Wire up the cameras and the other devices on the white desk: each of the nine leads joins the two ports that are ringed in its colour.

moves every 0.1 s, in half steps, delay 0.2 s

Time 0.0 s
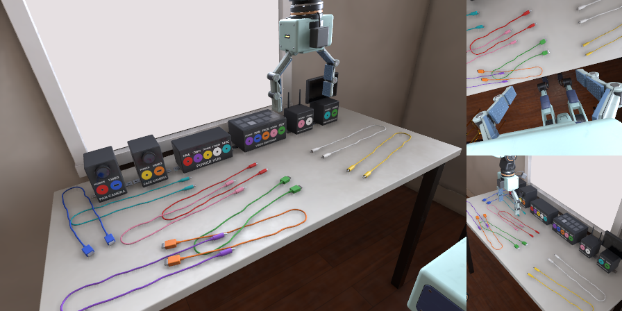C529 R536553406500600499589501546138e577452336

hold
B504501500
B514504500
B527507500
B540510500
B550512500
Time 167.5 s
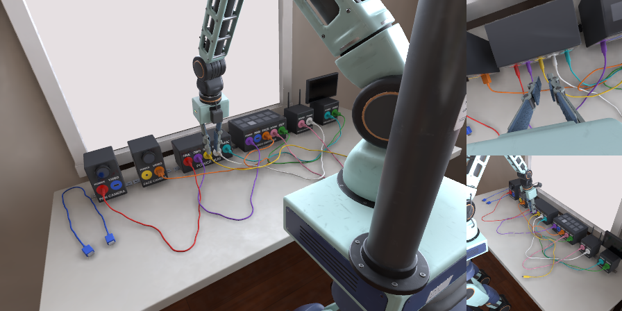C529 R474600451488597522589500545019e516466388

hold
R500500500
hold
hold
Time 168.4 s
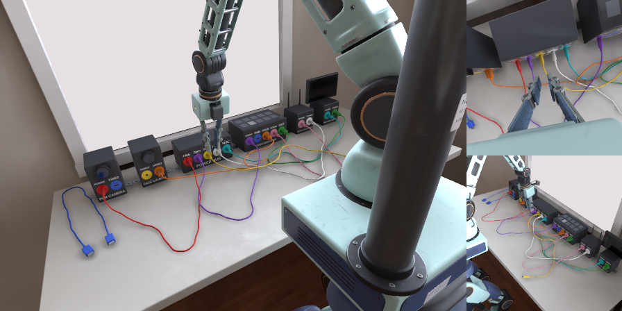C529 R474597448489597522589500545019e517464385

B502529500
B502532500
B502533500
B502533500
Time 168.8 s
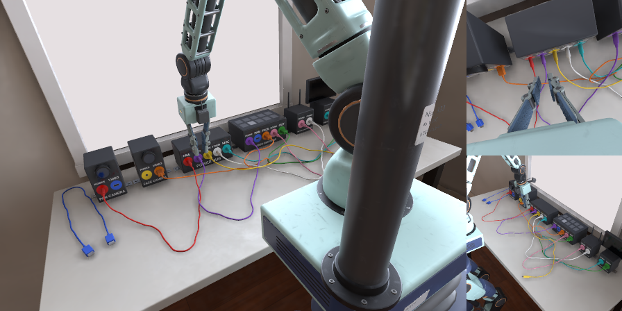C529 R463597443489597522589500545019e508464381

B502532500
B502530500
B502525500
B501520500
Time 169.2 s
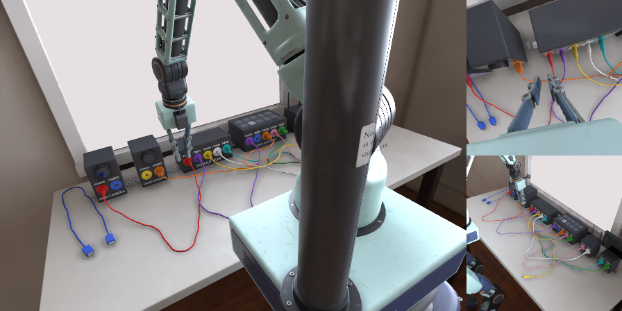C529 R449597437489597522589500545019e494464375

B501514500
B500508500
hold
hold
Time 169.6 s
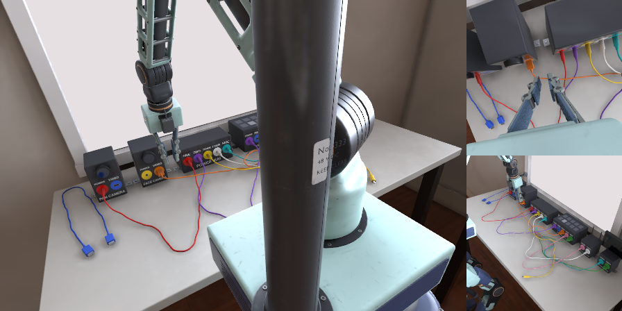C529 R442597434489597522589500545019e486464371

hold
hold
hold
R498500495500508500514
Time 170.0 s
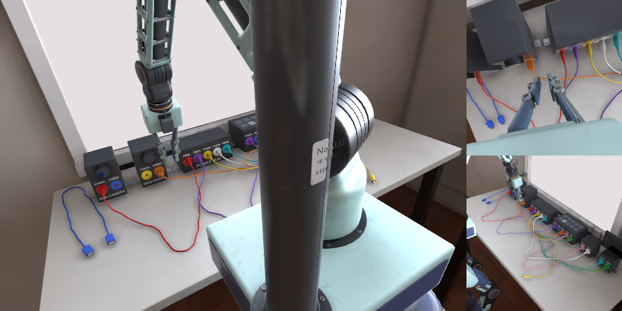C529 R442597434489597522589500545019e485464371

R492502488500520500500
R486506477500536500500
R479508467500550500500
R475508461500562500500
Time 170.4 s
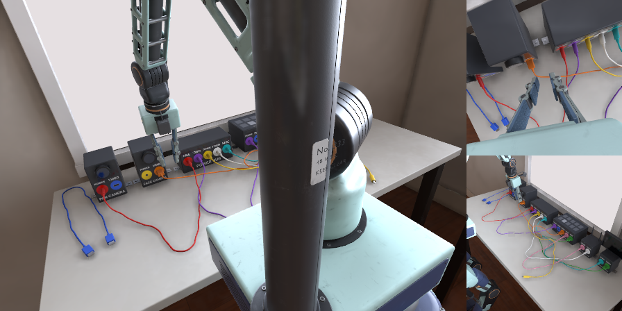C529 R441597432491597523594500535033e483464369

R472508458502568501500
R474508459503570499500
R475506457501570498500
R473506456500570500500
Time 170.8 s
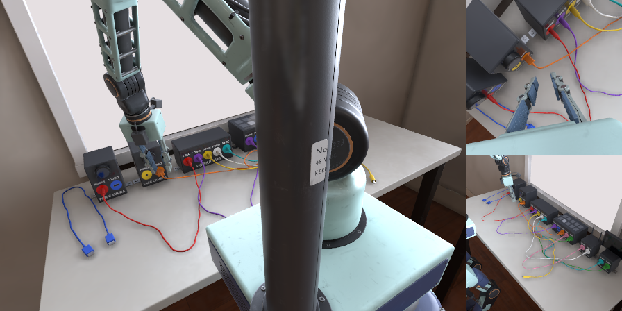C529 R435599423502597525599501488033e471468357

R473506456500570500500
R473506456500570500500
R475506457500568500500
R473506456500570500500
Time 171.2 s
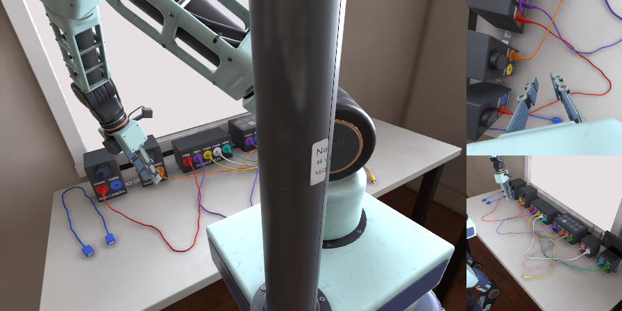C529 R429600413515597520579500439033e460476345

R473508456500570500500
R473508456502570501500
R473506456502570501500
R474506454500570500500
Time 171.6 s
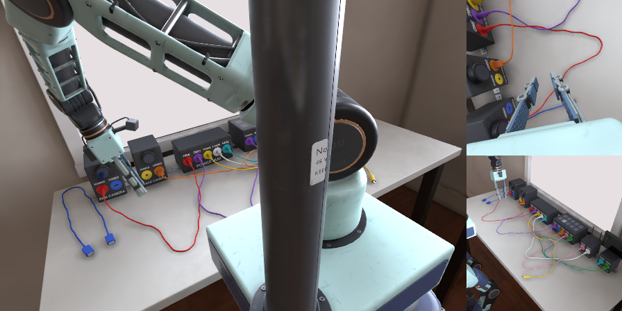C529 R423601404524597509537500407033e452484340

R475506457499568502500
R473508456499570502500
R473510456500570500500
R472514458500568500500
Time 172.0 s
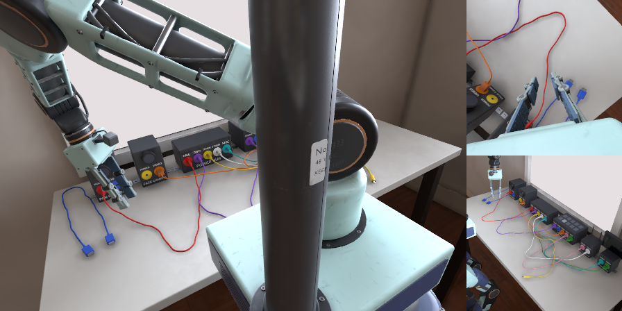C529 R417603394525597496485500401033e448490337

R472516458499566502500
R474516459499564502500
R481518464498556499500e482538466
R485522470498546499500e468580432
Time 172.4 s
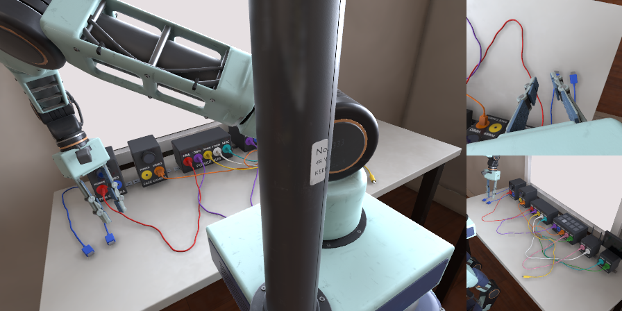C529 R411606384520597484438500422033e446494336

R486522477500534500500e467606420
R490518487500518500500e481578448
R494516498e494534484
R499510502499502502500e497514497
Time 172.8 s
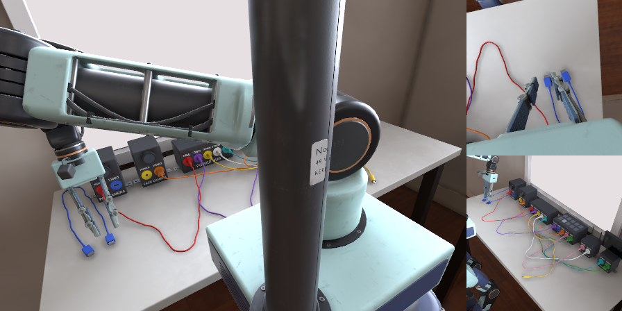C529 R408610378515597479416501445033e440509324

R500506500e499506497
hold
hold
hold
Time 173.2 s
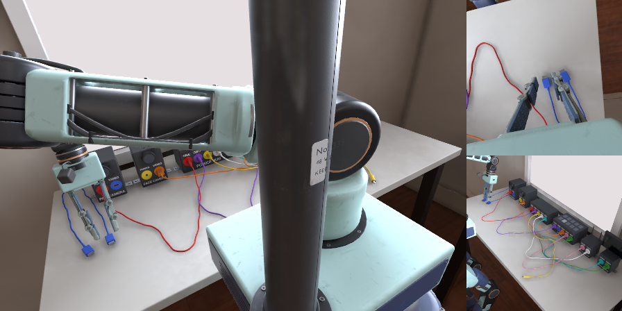C529 R407612378514597478416500446033e439515322

R494508508500498500500
R488518517
R488534519498498499500
R492544514
R495536507499500502500
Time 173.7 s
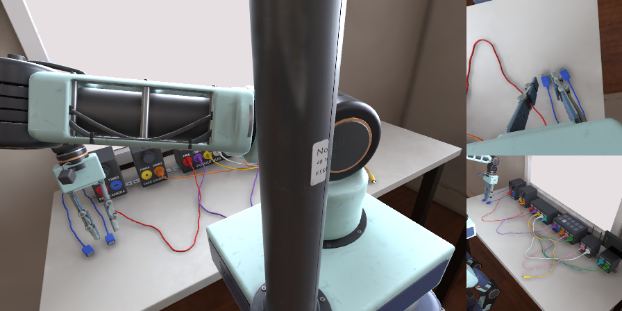C529 R406614380514597478416500446033e438516324

R497522501
R500510500
R500506500
hold
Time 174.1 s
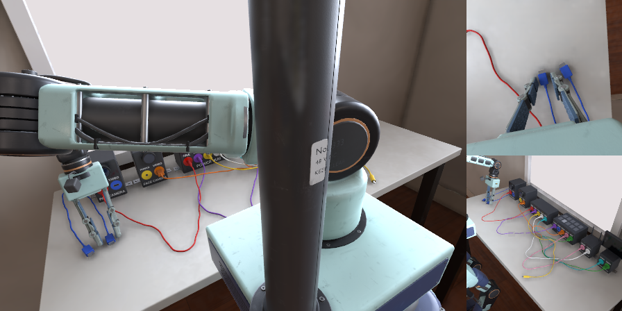C529 R405621382514596477416499445033e437521328

R500508500500500500467
hold
hold
R500506500
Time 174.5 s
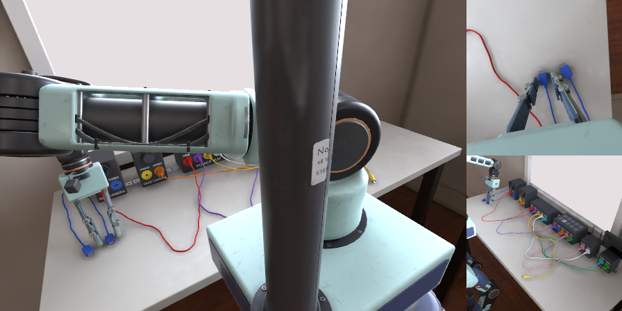C529 R405621382514596478416499445032e437521328

R500506500
hold
hold
hold
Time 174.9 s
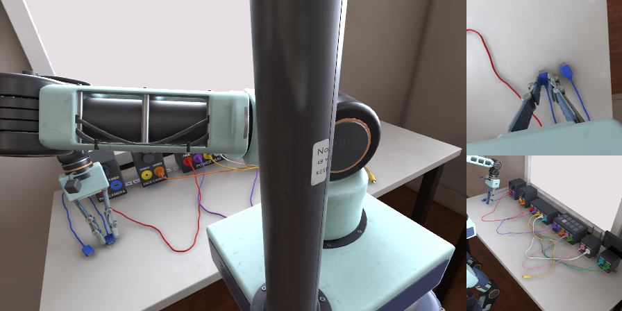C529 R405621382514596478416499445019e437521328

R500490500
R500472500500498500500
R499444506500484500500e507474494
R502428512500468500500e506472496
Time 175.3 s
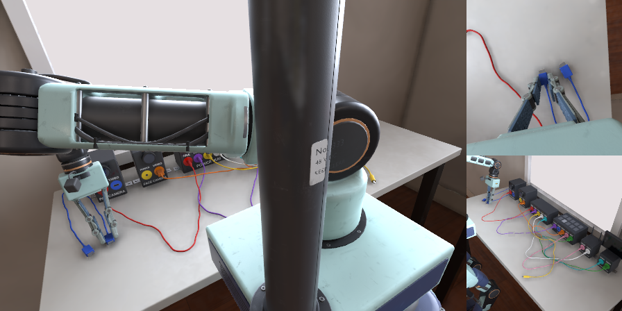C529 R405620382514596477416499445019e437520328

R499436517500450500500e506474502
R499454523501436498500e502488505
R499466528501432498500
R500472526500430500500
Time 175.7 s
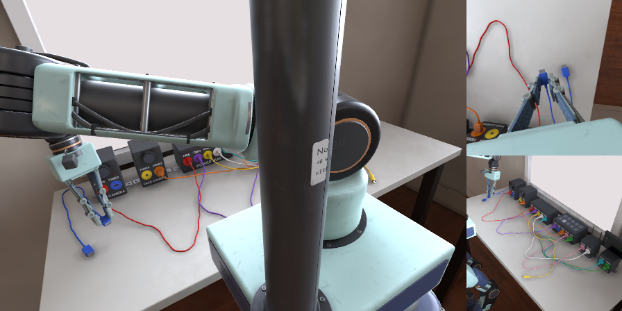C529 R405606385519597483436499423019e439514327

R500480526500430500500
R497488527500428500500
R498494525500430500500e503494488
R498498525500430500500e503496482
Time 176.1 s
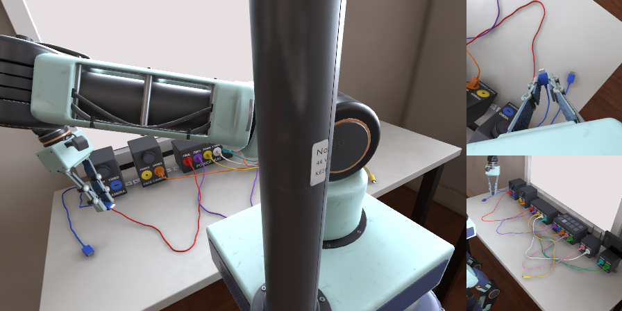C529 R405601391526597496485499401019e439511327

R500500526500430500500
R497502527500430500500
R497500527500430500500
R498498525500430500500
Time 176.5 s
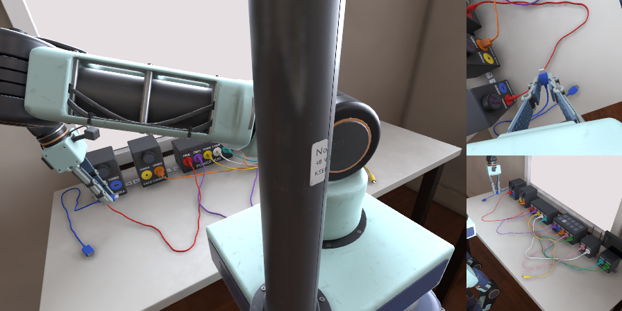C529 R405600397524597509538499407019e440509325

R498498525500430500500e512474488
R498500525500430500500
R498500525500428500500
R498500525500428500500
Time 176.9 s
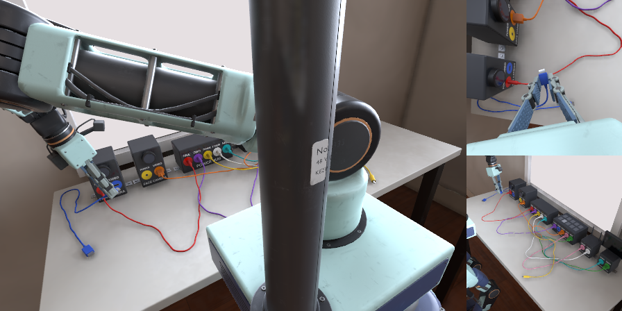C529 R404600403516597520580499440019e443504323

R498500525499430502500
R497500527500430500500
R498498525500430500500
R496502524500430500500e523458549
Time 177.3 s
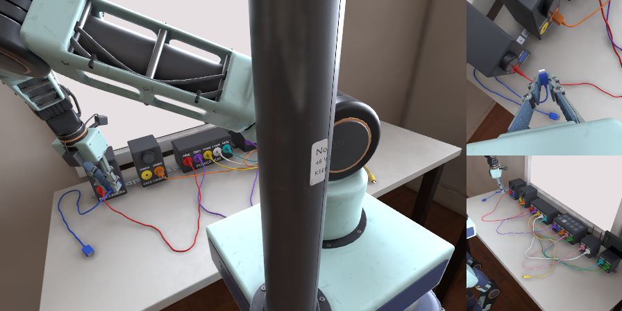C529 R404601408503597525599500490019e446494326

R495516526500438500500e514476554
R493534527498452499500e503496558
R491546527498472499500e492516549
R490548524
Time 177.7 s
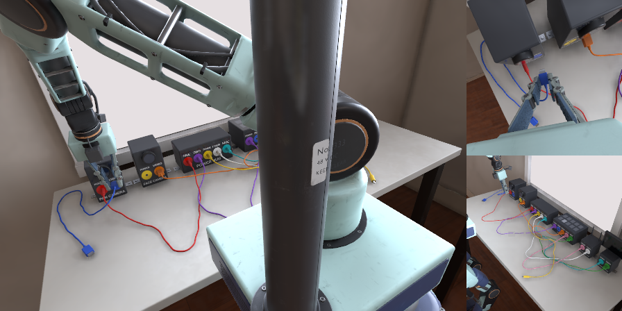C529 R403603414491597524593500537019e451486336

R490534518
R492514514
R496502509
R498498506
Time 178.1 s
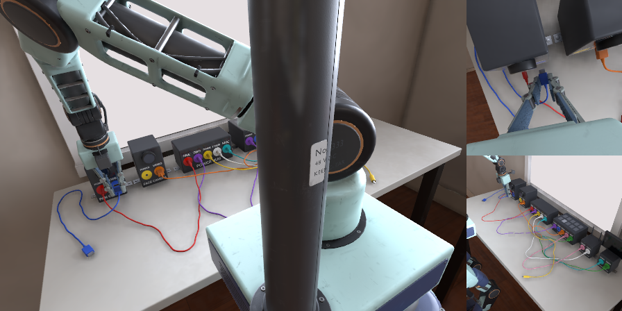C529 R401611419489597522589500545019e448491344

hold
R500500500
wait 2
R496500505
R492500509502500501500
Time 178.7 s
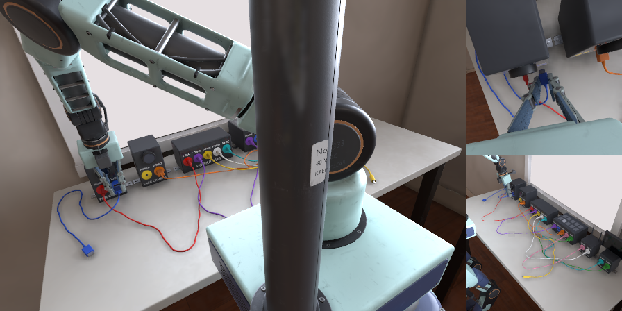C529 R400611420489597522589500545019e448492345

R493500512
R496500509
R496500509
R493500510
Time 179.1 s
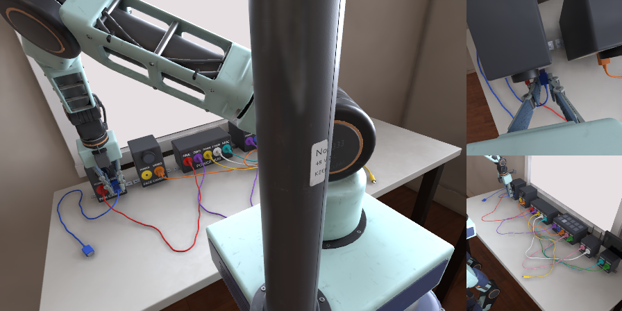C529 R399611422489597523589500545019e447493346

R492498514501500503500
R490496519503500503500
R488496523
R487496525506500502500
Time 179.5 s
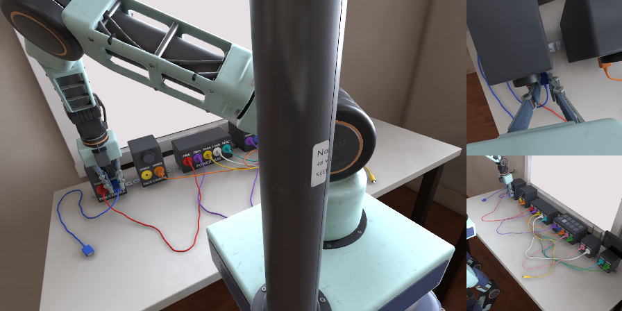C529 R398611423489597522589500545019e447494348

R489494521
R490496519
R493496512503502503500
R498498506
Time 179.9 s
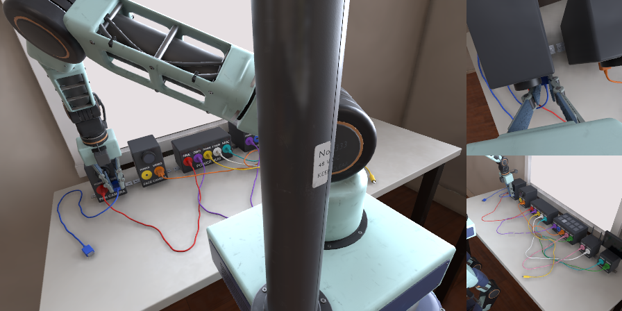C529 R398611424489597522589500545019e447495349

R499500502501502503500
R501500498
hold
hold
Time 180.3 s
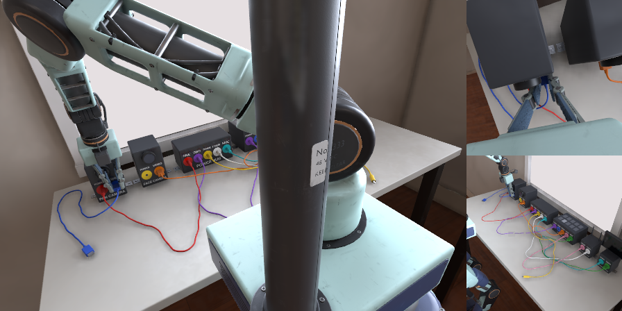C529 R398611424488597522590500545019e447494349

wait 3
R503498497
hold
hold
R500498500500500500500
hold
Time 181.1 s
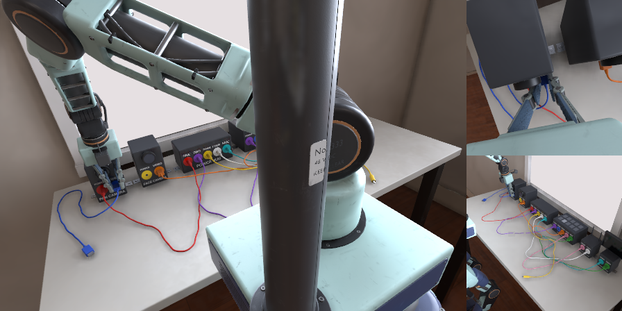C529 R398611424488597523590501544019e447494348

hold
hold
R501498498500500500510
R501500498500500500508
R500500500
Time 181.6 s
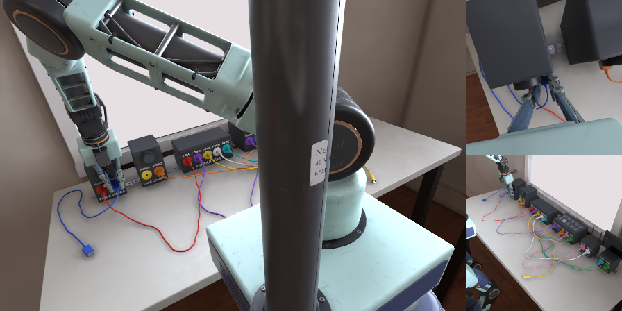C529 R398611424488597523590501544019e447494349

hold
R501496498
R507484490
R512470477501504498507
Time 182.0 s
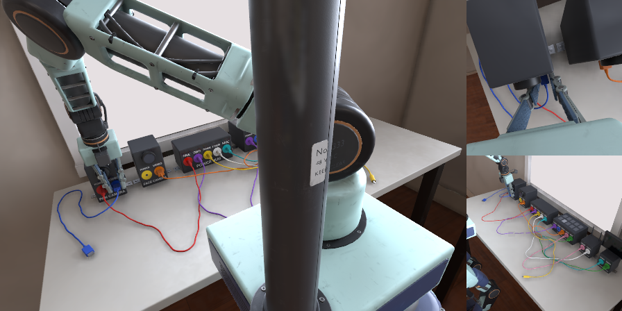C529 R398611424488597523590501544027e447494349

R516458463501516498500
R512458453500532500500
R504478454500550500500
R498496460500564500500
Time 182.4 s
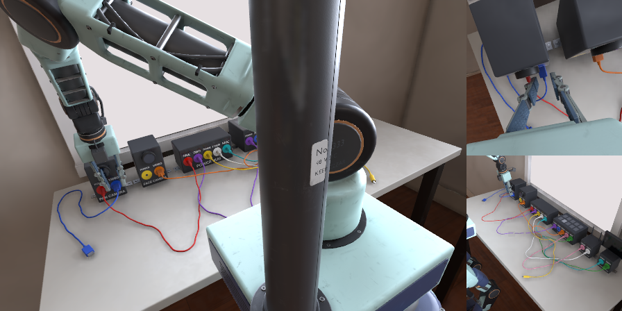C529 R400605419490597524592500540034e449489343

R496504464500568500500
R497502462500568500500
R495502461500568500500e478554460
R495502461500570500500
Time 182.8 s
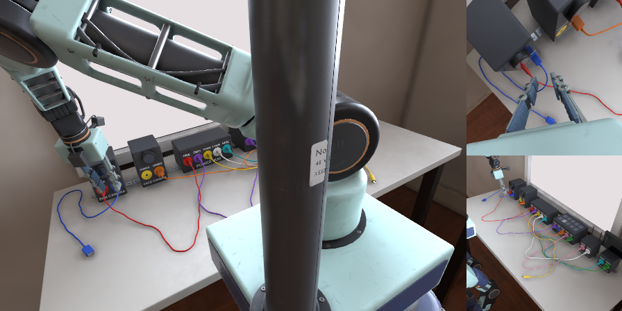C529 R400603410500597526600501497034e446494329

R497502462500568500500
R497500462500568500500
R496500464500568500500
R495502461500570500500
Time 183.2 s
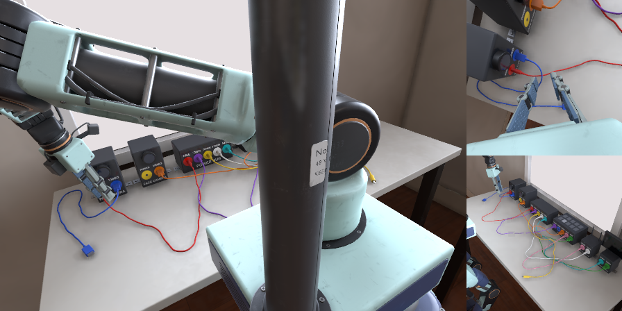C529 R399603401513597522585501447034e443504322

R495502461500568500500
R495502461500568500500e491526507
R495500461499568502500e491524507
R497502462499568502500
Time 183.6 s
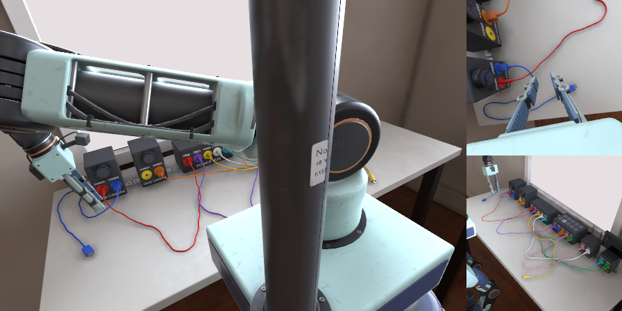C529 R398603392523597513547501412034e440511323

R497504462499568502500
R494508463500566500500
R494514463498566499500
R494516463498566499500
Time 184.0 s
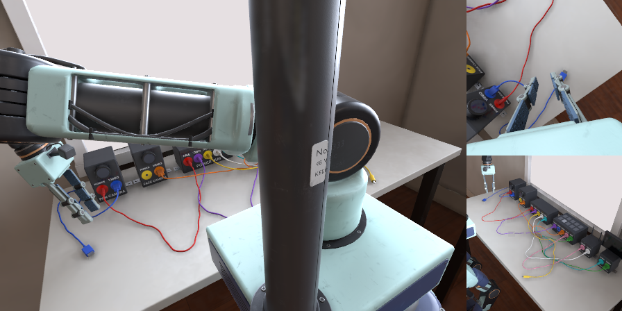C529 R397603384525597500497501400034e439514323

R495516465500560500500e499510491
R496518470500550500500
R497520477499538502500
R497522486499528502500
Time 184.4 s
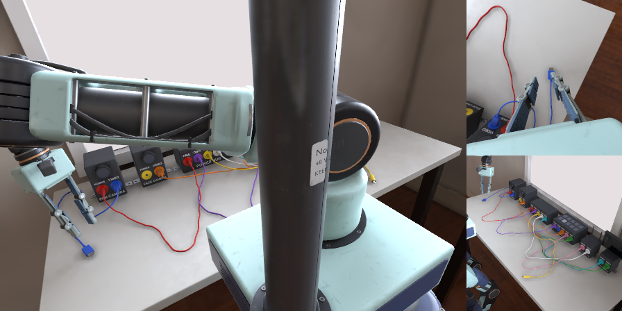C529 R396606376523597487450500413034e439516324

R499518493500514500500
R499514497
R500508500
R500504500
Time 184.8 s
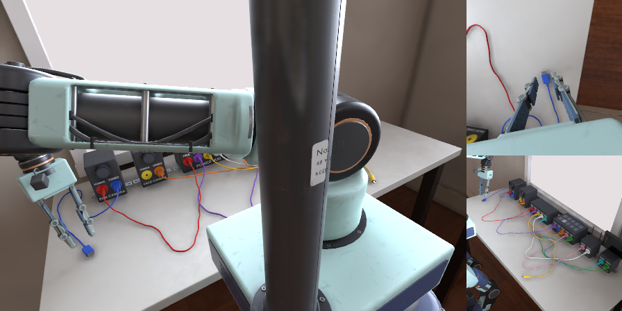C529 R395611372519597483433500426034e438518323

hold
hold
hold
hold
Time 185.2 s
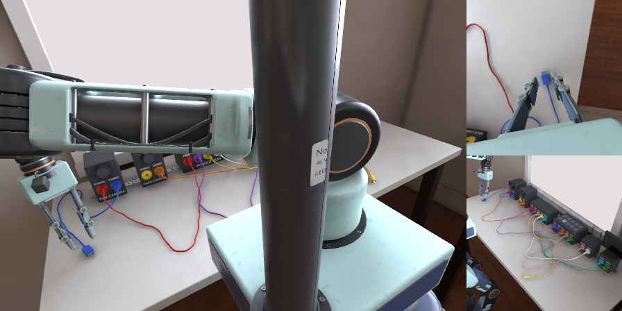C529 R395612372519597483433500426034e438518323

hold
R499500502
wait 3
R497510503
R495524507499502502500
R495536507
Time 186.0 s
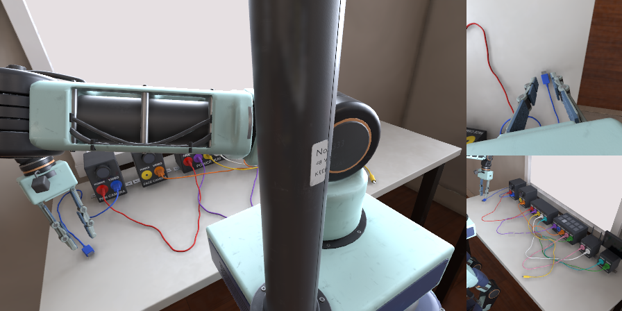C529 R395612372519597483433500426034e438518323

R496540505498502499500
R497532503
R499520502
R500510500
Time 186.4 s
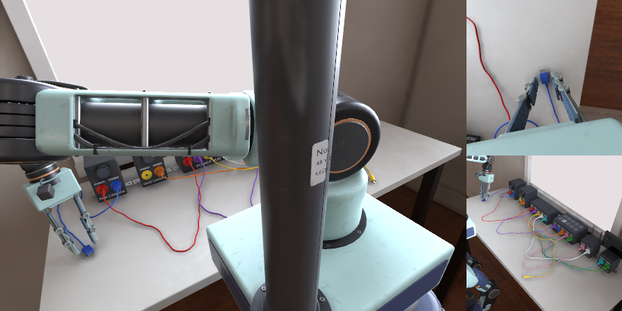C529 R394619373519596482432499427034e437522326

hold
R500508500
R500508500500500500490
R500508500500500500490
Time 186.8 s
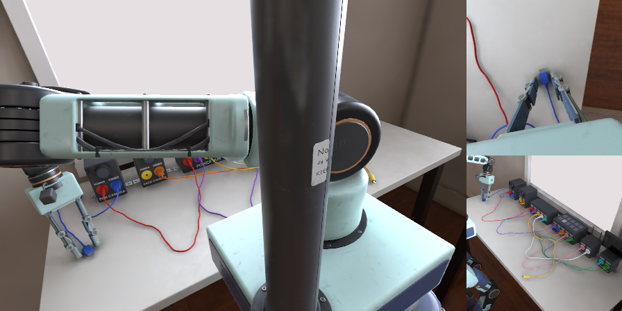C529 R394621374519596481432499427034e437524327

R500508500500500500490
R501506498500500500490
R501506498500500500490
R501506498500498500490
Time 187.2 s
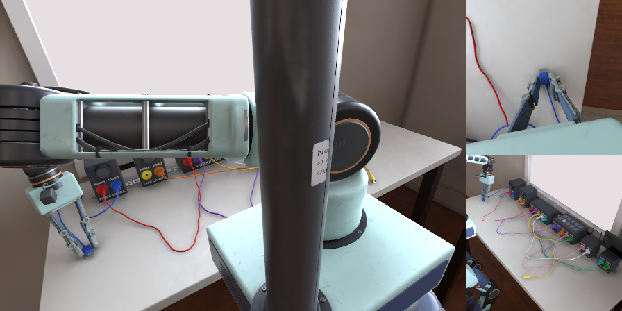C529 R394621374519596482432499427023e437524327

R501506498500498500490
R501506498500500500490
hold
hold
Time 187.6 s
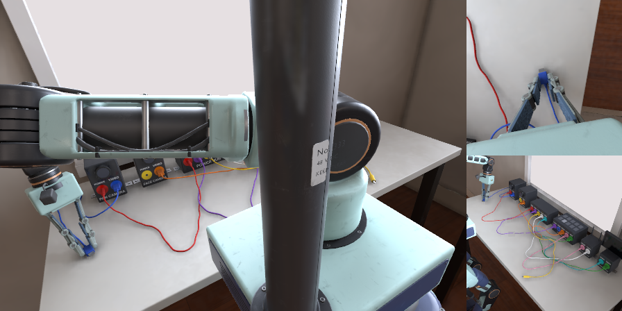C529 R394621374519597482432499426019e437524326

R501492498e501500494
R503474499e504486491
R513442501500494500500e508464486
R529420504500486500500e514446478
R560420506500474500500e520438463
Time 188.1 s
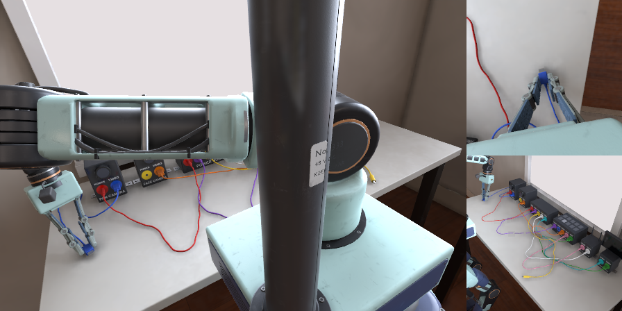C529 R394619374519597482432499427019e437522325

R590434508499462497500e527438453
R608458511499452497500e529444452
R618480514501446498500e531450452
R622494515502446496500e532458455
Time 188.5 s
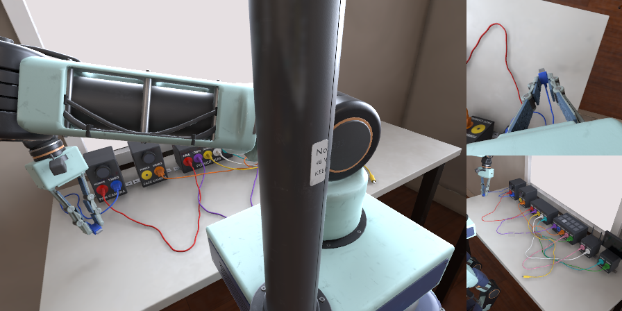C529 R406603375521597486447499415019e442509317

R622498515502446496500
R616494513502448496500
R610488517501450498500
R600488530501454498500e530454496
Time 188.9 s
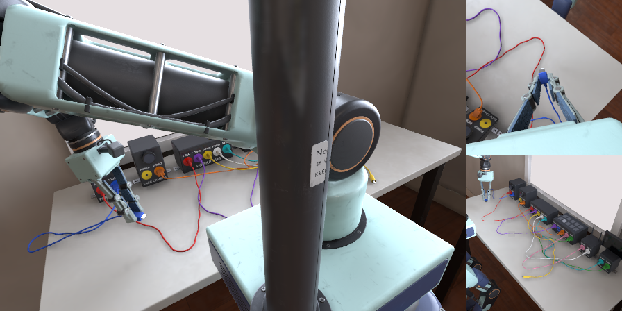C529 R432600378524597495485499401019e449498308

R593490546501454498500e521460511
R586494558502454496500
R583496566501454498500
R579496569501456498500
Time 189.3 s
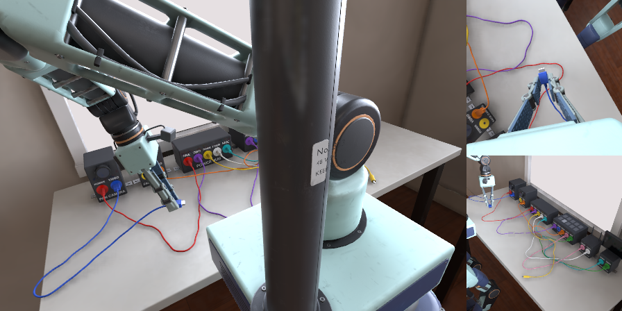C529 R455598384524597505520500402019e456487306

R579496571501456498500
R579496569501456498500
R581496570502456501500e533454580
R581496570502456501500e543452588
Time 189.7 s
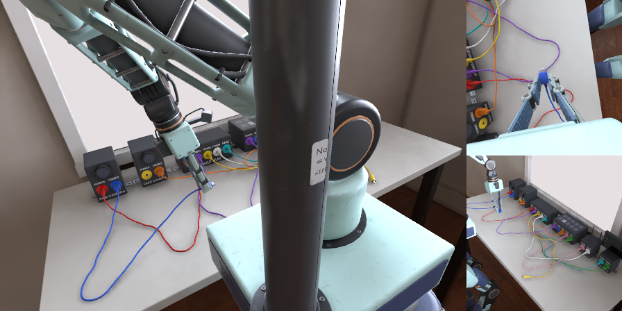C529 R473597398522597513552499415019e460476319

R579496569501456498500e557452596
R578498568501458498500e567456598
R578498572502456501500e577460600
R574498577500454500500e572474596
